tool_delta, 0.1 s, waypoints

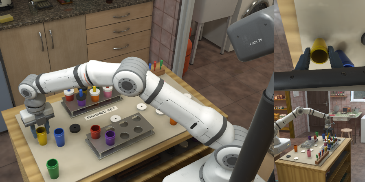R -337 846 818, -1 100 0, 82 1 57, 38. Base. Camera 1815, 3 61 79, 100 -5 0

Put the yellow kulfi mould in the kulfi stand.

R500500489500500500494 B500500500
